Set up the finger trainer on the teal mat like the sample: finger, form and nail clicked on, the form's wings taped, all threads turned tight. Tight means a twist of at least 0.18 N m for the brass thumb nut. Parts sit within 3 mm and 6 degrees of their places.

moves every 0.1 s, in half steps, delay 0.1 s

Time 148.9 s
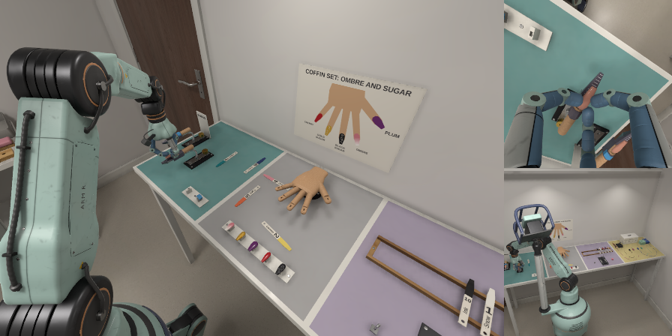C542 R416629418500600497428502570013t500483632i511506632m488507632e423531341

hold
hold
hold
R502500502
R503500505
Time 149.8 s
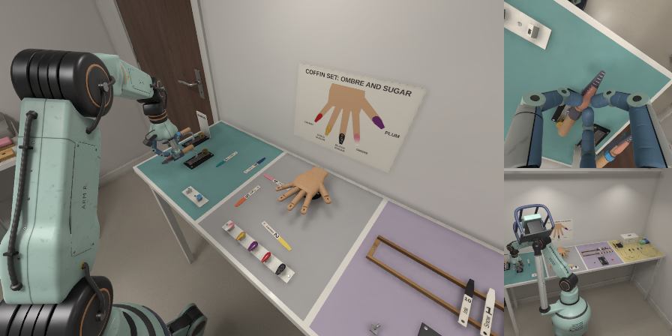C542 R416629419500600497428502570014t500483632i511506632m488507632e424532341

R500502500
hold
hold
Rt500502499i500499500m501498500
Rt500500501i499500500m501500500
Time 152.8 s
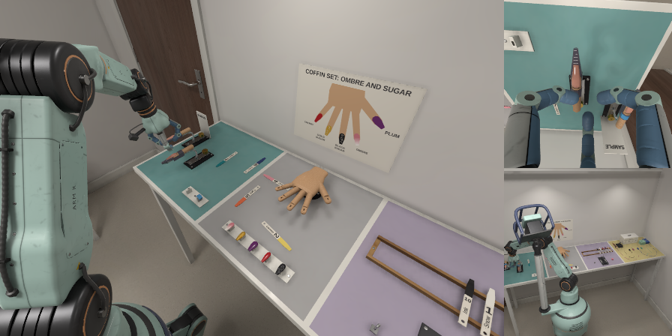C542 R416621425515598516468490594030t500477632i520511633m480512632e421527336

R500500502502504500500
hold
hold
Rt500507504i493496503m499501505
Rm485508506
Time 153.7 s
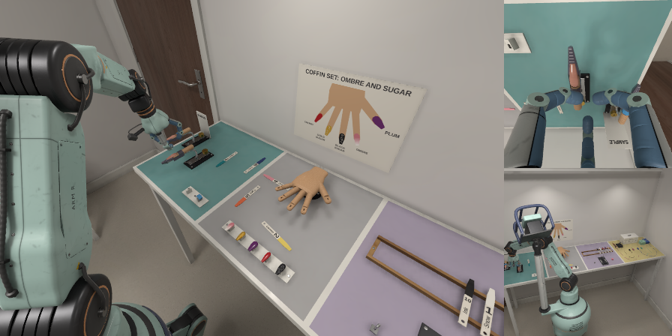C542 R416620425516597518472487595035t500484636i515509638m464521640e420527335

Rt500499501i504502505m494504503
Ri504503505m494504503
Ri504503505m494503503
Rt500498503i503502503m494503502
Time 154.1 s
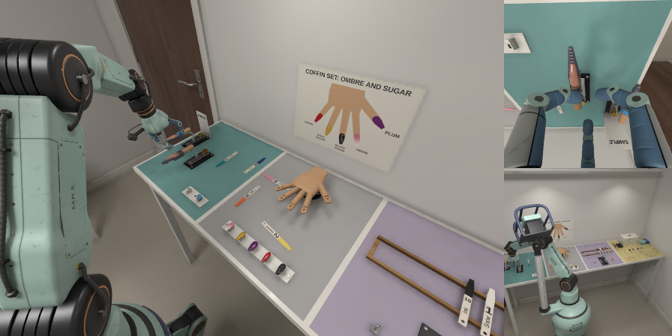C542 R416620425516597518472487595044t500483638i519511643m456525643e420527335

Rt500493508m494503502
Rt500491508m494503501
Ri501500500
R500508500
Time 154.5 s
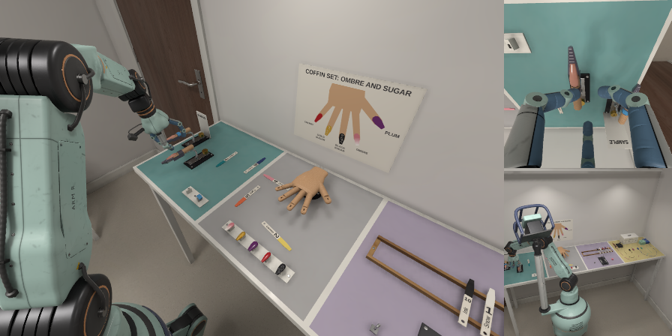C542 R416620425516597518472487595056t500477645i522513646m449529646e420527335

R500518500
R500520500
R500516498
R502514498
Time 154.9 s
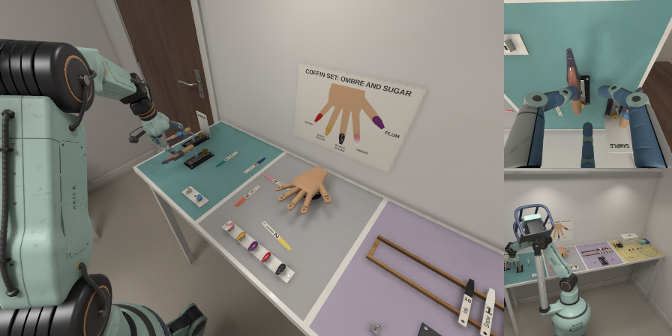C542 R416623425516597517472487595060t500474646i523513646m447530646e420527336

R502518498t500498501
R502522500t500496502
R502526502t500493504
Rt500489506
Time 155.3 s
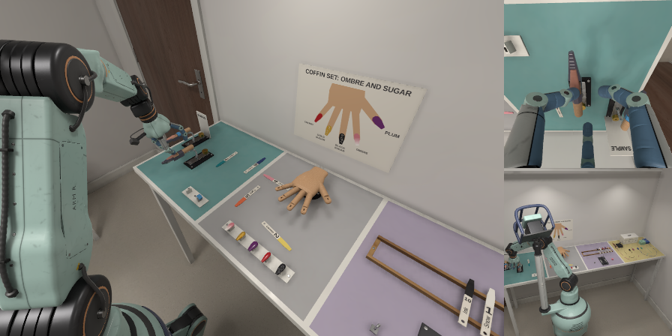C542 R416624425516597517472488595058t500477644i523513646m447530646e420528337

Rt500488507
Rt500486507
Rt500482506
Rt500480505
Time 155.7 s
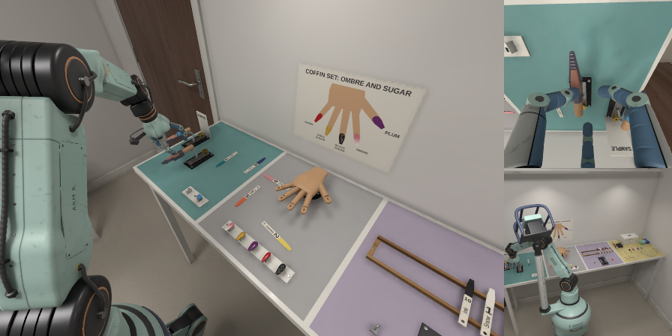C542 R416624424516597517472488595058t500478646i523513646m447530646e420528337

R501520504t500478505
R499512504t500478504
R500502502
R500496498t500482502
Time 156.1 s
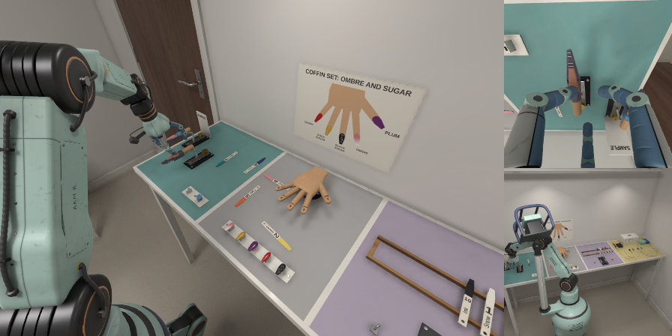C542 R416624426516597517472488595061t500473647i523513646m447530646e420528337

R500488498t500490501
R500478500t500509498
R500484500t500515498
Rt500513498
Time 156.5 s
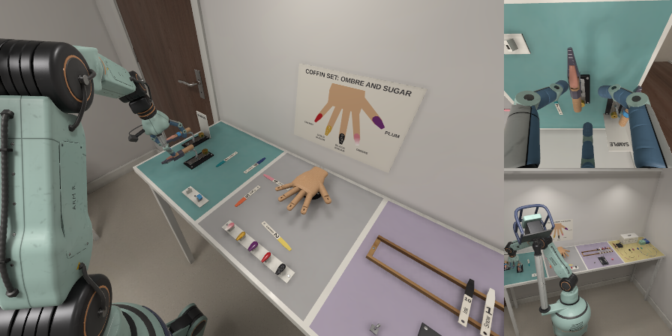C542 R416620425516597517472488595068t500463648i523513646m447530646e420527335

hold
Rt500504499
R500498500
R503488495502500500500t500501500
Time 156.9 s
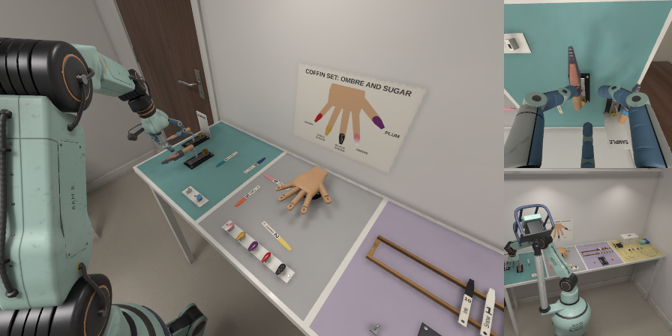C542 R416620425516597517472487595061t500473647i523513646m447530646e420527335

R509480486505500503500
R526490463512498509500
R544506438517496514500
R554516422519496514500
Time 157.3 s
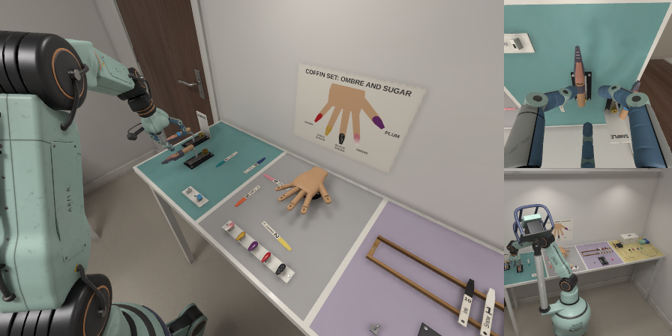C542 R418618422513597522472482594060t500473647i523513646m447530646e423522329

R557520418518496512500
R556526420
R556530422500500498500
R553534424493502494500
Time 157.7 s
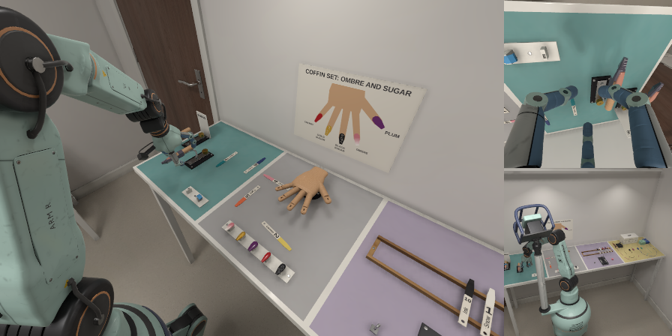C542 R431622405505594535472468590060t500473647i523513646m447530646e429514312

R551534427486502491500
R550536429480502488500
R544536438481502486500
R535528452484502488500
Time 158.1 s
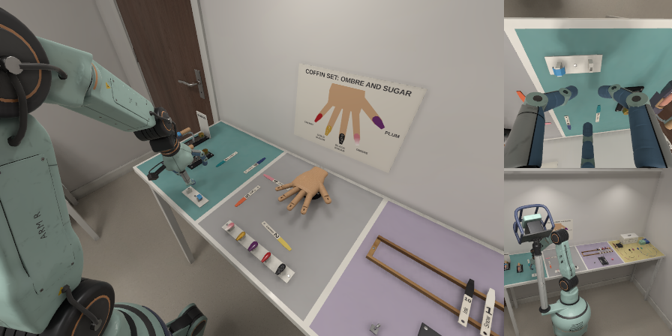C542 R442630388511596527471477593060t500473647i523513646m447530646e431513306

R523518468487502493500
R512510484
hold
R500500500
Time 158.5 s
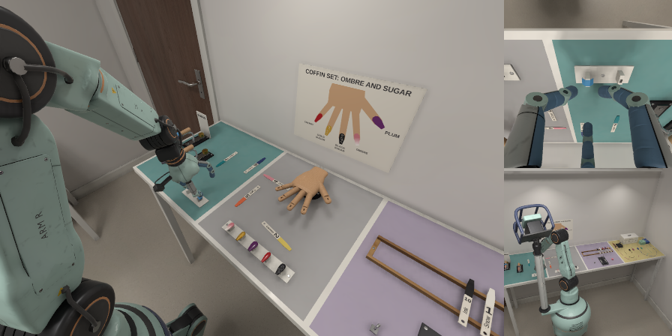C542 R448635380516597518471487595060t500473647i523513646m447530646e431513307

hold
R500502500
R498512500
R496524499
R498528500
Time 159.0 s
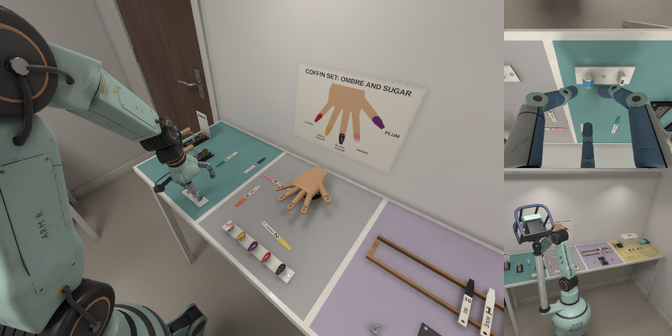C542 R448636380516597518471487595060t500473647i523513646m447530646e432513308

R498526500
R500522500
R500520500
R500512500
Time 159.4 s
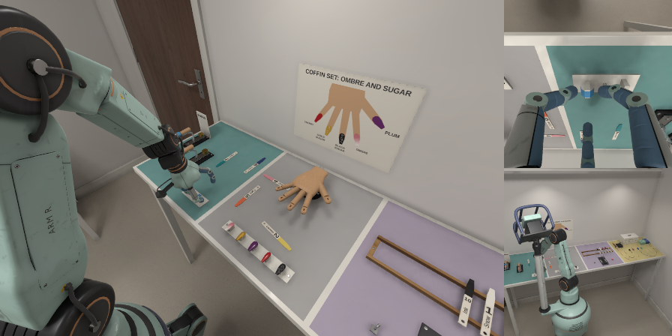C542 R447641380516597518471488595060t500473647i523513646m447530646e432515312

hold
hold
R500500500t500505500i497499501
hold
Rt500505500
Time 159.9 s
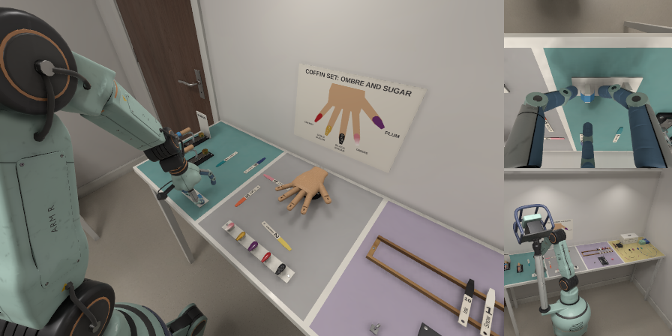C542 R447643380516597518471487595060t500474647i523513647m447530646e432515313

Rt500502500i497498500
Ri497498500
Ri497498500
Ri496498500
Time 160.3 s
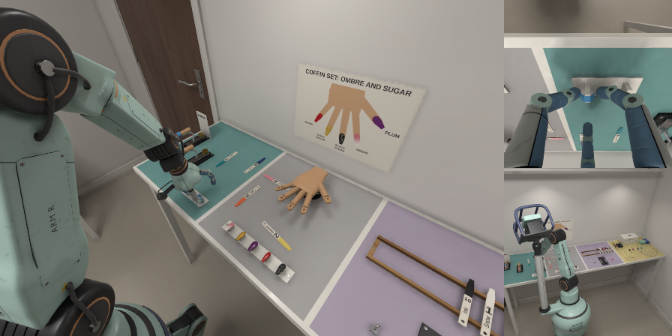C542 R447643380516597518471488595054t500479647i519511647m447530646e432515313

hold
hold
R500496500i497498499
R500492500i497497498
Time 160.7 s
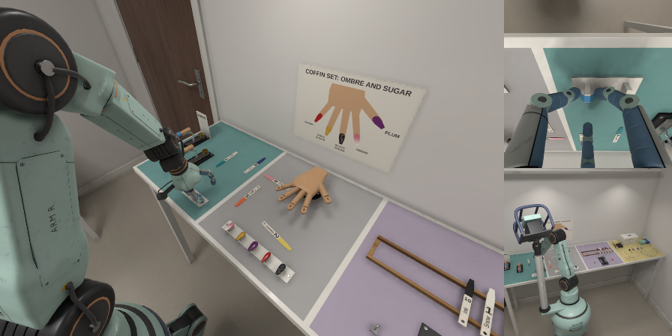C542 R447643380516597518471487595052t500479647i516510648m447530646e432515313

R500486500t500502499
R500480500i498497498
R497472505t500503499
R493464513502500500500i499496499
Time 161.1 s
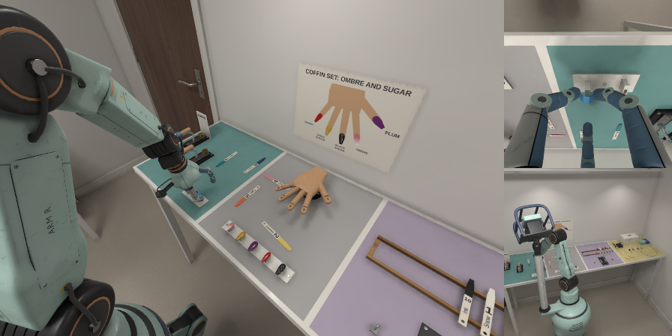C542 R447640380517597518471487595051t500479647i515509646m447530646e432514311

R485452530509500504500
R476444546514498509500
R469444559516498510500
R465446566516498510500
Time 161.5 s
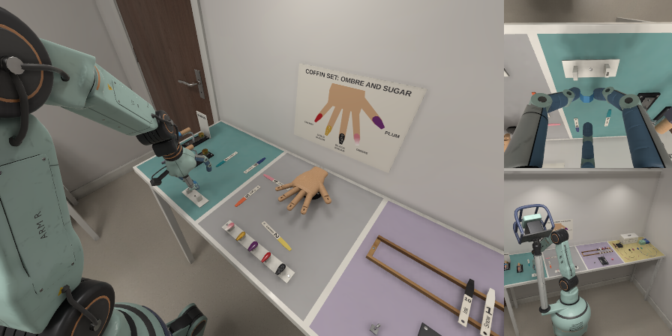C542 R444630386513596524471481594051t500479647i516508647m447530646e431513306

R462458572514498509500
R461470575510498508500
R458486579507498506500
R458496581
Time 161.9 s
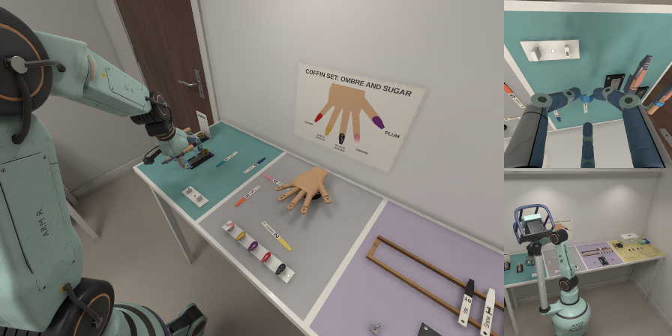C542 R435619405506594534472469591051t500479647i516508647m447530646e429514312

R462506574497500497500
R468510565491502494500
R472514553486504489500
R479516540483504484500
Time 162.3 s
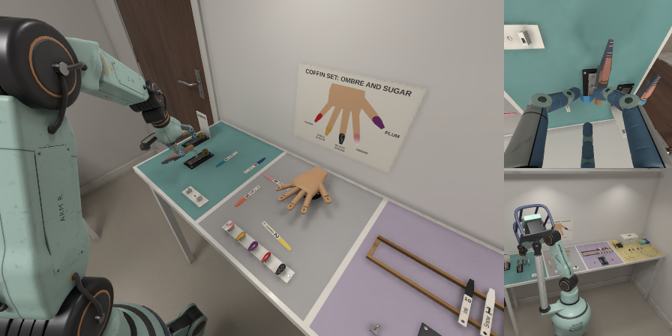C542 R427621420509595529472474592051t500479647i516508647m447530646e426521327

R486514528485502484500
R490510518490502488500
R496506507495502493500
hold
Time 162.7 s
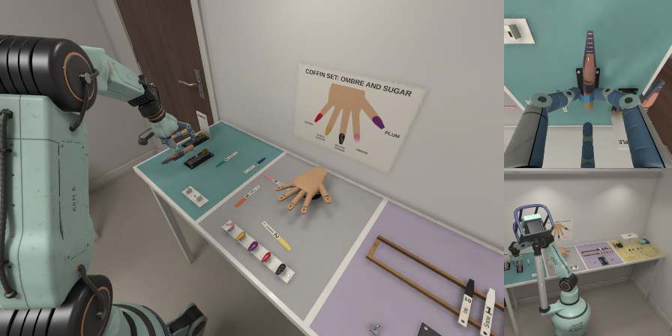C542 R424624425519596520471486595051t500479647i516508647m447530646e423526335

R500500500
hold
hold
R500506502498500500500
R500510502494500499500
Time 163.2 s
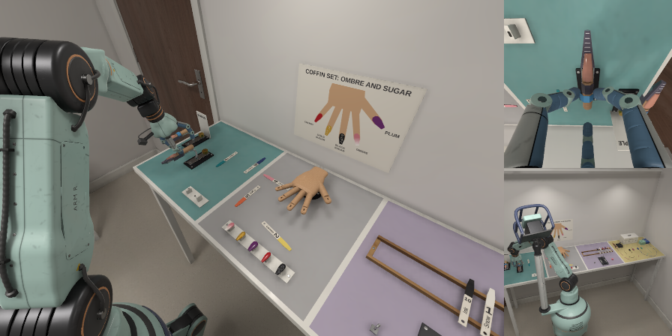C542 R424624425520596519472487595051t500479647i516508647m447530646e422527336

R500510502
R502510502
R502514500
R500518500
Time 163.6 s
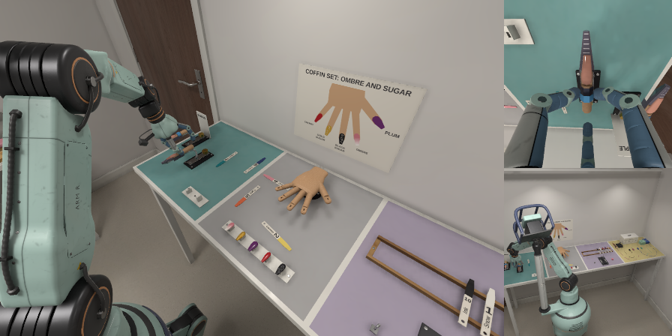C542 R424626426520597516472490595051t500479647i516508647m447530646e422528337

hold
R500504500
hold
hold
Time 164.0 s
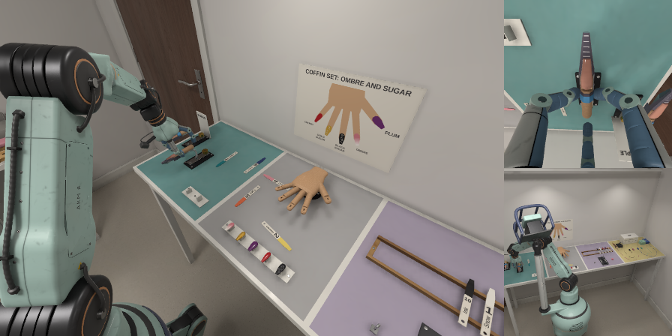C542 R424628425520597516472490595051t500479647i515508647m447530646e422529338

Rt500496500i503501500
Rt500497499
Rt500497499
Rt500496500i502502500
Ri502502500
Rt500498501i502502500
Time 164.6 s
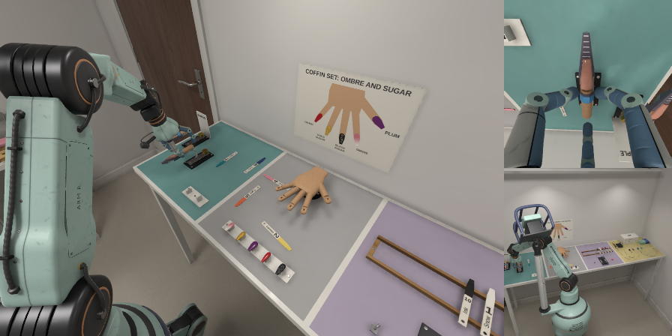C542 R424629425520597516472490595055t500475646i518509647m447530646e422529338

Ri503502500
Ri503502500
Ri503502500
hold
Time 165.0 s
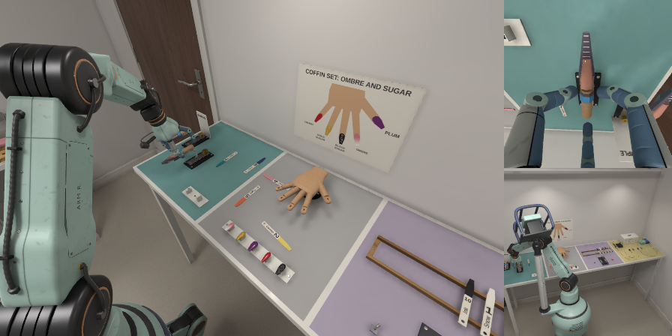C542 R424629425520597516472490595060t500473647i522512647m447530646e422529338

hold
R500484500
R500468502
R496468507500502502500
R491478514499502504500
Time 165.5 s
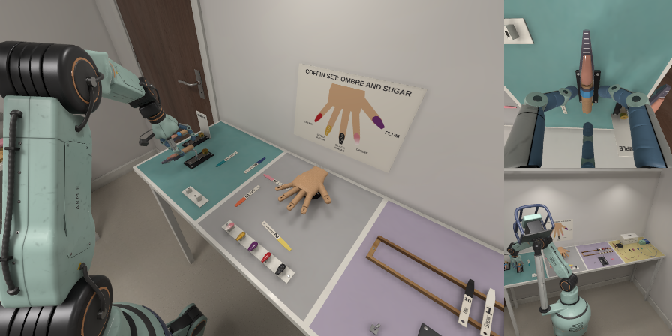C542 R423624426520597517472489595061t500473647i523513647m447530646e422528337

R487490522501500504500
R486498526501500504500
R490502518
R497506505
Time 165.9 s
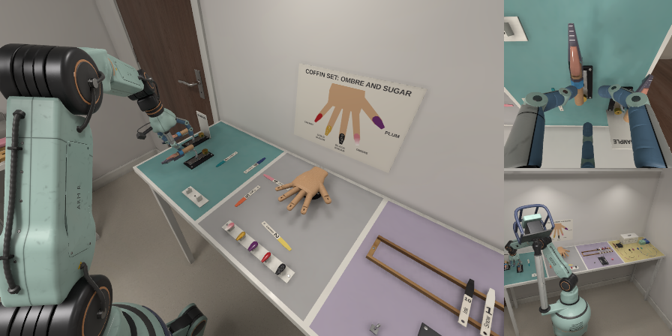C542 R421622430517597517473489596061t500473647i523513647m447530646e421530339

R500510500502500500500
R500512498
R500508498
hold
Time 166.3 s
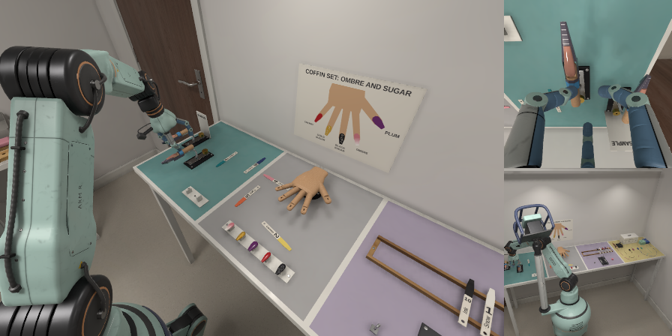C542 R421623430517597517473488595060t500475646i523513647m447530646e421530340

Rt500498501
Rt500497502
Rt500496502
R500494502t500495502
R500486502t500494502
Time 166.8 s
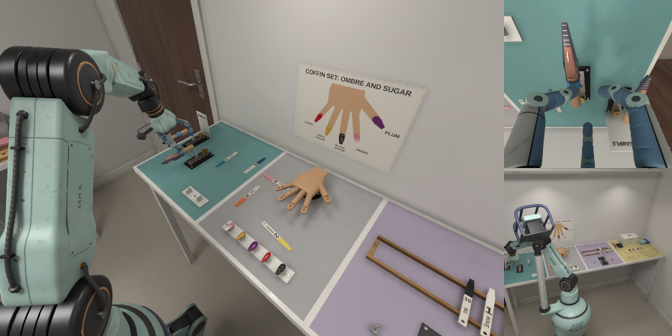C542 R421623431517597517473488595061t500472647i523513647m447530646e421530340

R500486500t500497500
Rt500502499
Rt500504499
Rt500503499
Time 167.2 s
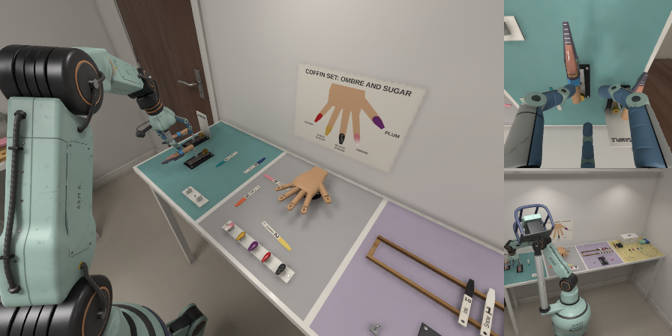C542 R421621431517597517473488595062t500471647i523513647m447530646e421530339

R500498500t500485500i518511500m507496500
R500482498t500474500i523514500
R499464494
R496456479505500505500i511506499
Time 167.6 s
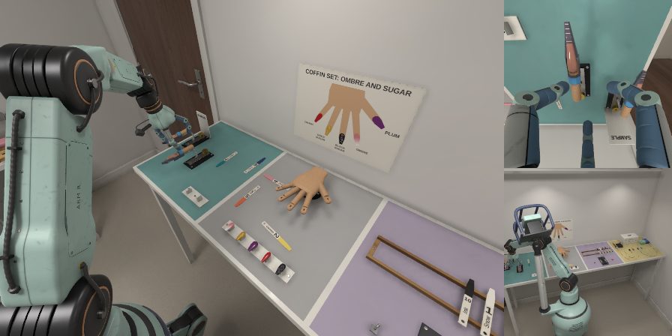C542 R421618430517597517473488595082t500454648i539523647m452527646e421529339

R494456460510498510500t500496499
R494456443514498511500
R492456435514498513500
R490458434514498513500
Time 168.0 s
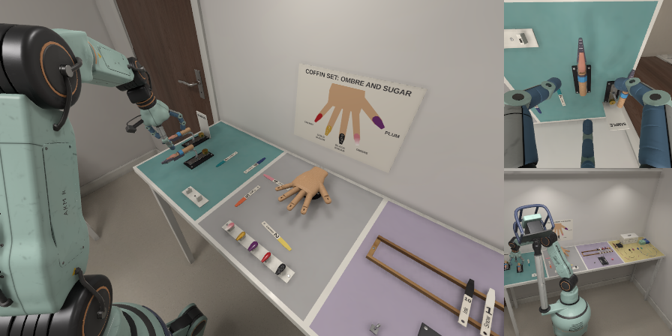C542 R419609421510596526473478594091t500447647i546526646m453527646e424521326

R493462437514498513500
R495470450510498510500
R497480467507498508500
R497490485
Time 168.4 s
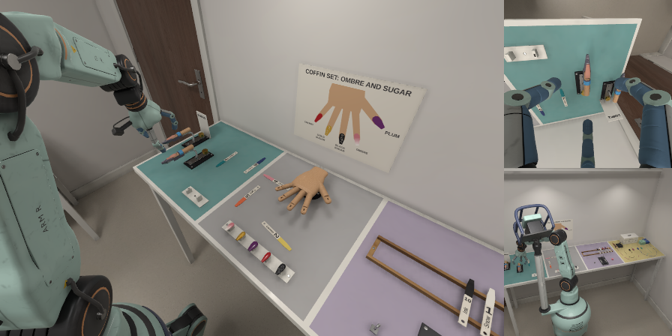C542 R417601408501593535474466590091t500447647i546526646m453526646e427512305

R499498496
R500500500500500500500
hold
hold
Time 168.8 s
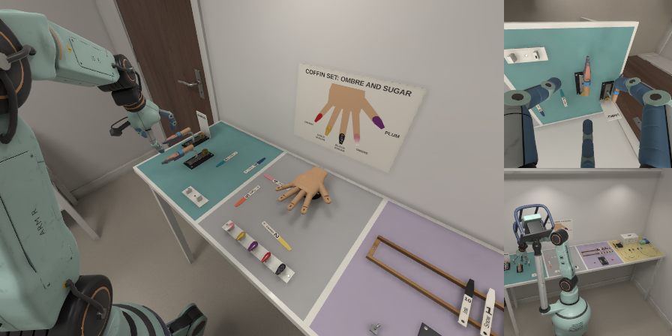C542 R417600408500593536474466590091t500447647i546526646m453526646e427512304

hold
hold
hold
hold
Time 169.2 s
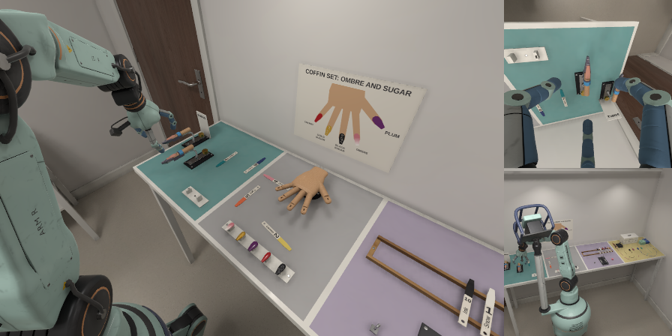C542 R417600408500593536474466590091t500447647i546526646m453526646e427512304

hold
